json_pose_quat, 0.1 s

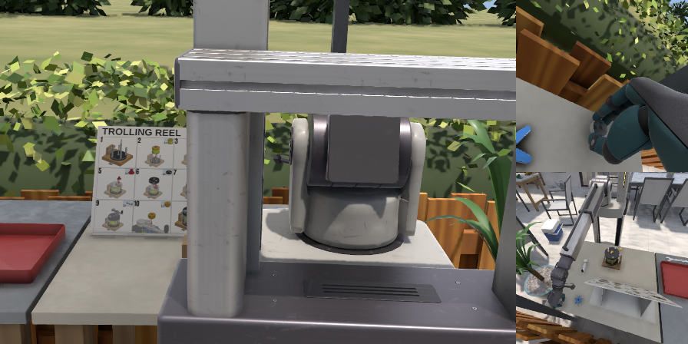R 920 11 31, 0 0 -100, 98 -19 0, 18, tips 15 31 121, 23 63 123, 6 65 123, -8 29 70, -17 30 60. Base. Camera -765 124 621, 96 2 -29, 3 -100 3
{"arm": {"position": [0.920, 0.011, 0.031], "rotation": [0.001, 0.771, 0.637, 0.001], "gripper": 0.018, "thumb": [0.015, 0.031, 0.121], "index": [0.023, 0.063, 0.123], "middle": [0.006, 0.065, 0.123], "ring": [-0.008, 0.029, 0.070], "little": [-0.017, 0.030, 0.060]}, "base": [0.000, 0.000, 0.000]}

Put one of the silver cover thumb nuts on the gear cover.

{"arm": {"position": [0.920, 0.012, 0.049], "gripper": 0.003, "thumb": [0.015, 0.041, 0.118], "index": [0.022, 0.058, 0.122], "middle": [0.006, 0.059, 0.121], "ring": [-0.008, 0.028, 0.066], "little": [-0.016, 0.030, 0.059]}}
